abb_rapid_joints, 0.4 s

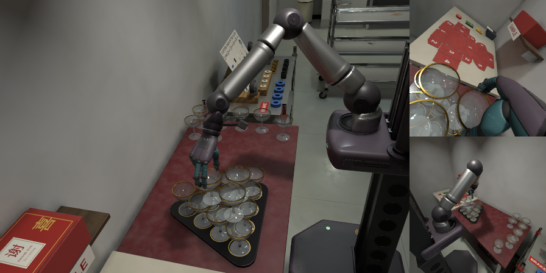R joints 7 47 46 91 -5 28 -49, 525 311 237, 0 0 -100, 27 96 0, 75, tips 16 2 125, 24 92 126, 6 92 125, -10 43 56, -22 42 51. Torso joints 710. Base. Camera 242 1113 960, 28 -78 -56, -96 -27 -9
MoveAbsJ [7.5,46.8,46.2,90.8,-5.4,28.3,-49.4], vmax, fine, tool0;
g_MoveTo 75.4;
Set_thumb [16.0,1.9,124.9];
Set_index [24.2,92.5,125.7];
Set_middle [6.3,92.2,125.4];
Set_ring [-10.0,43.4,55.8];
Set_little [-22.0,42.0,51.0];
Set_torso [709.9];
Set_base [0.0,0.0,0.0];

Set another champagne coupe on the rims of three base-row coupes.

MoveAbsJ [7.3,47.8,45.8,92.8,-5.9,25.1,-49.7], vmax, fine, tool0;
g_MoveTo 60.8;
Set_thumb [16.0,16.9,124.9];
Set_index [23.2,83.5,125.7];
Set_middle [6.3,84.2,124.4];
Set_ring [-10.1,43.7,55.5];
Set_little [-21.6,42.0,51.1];
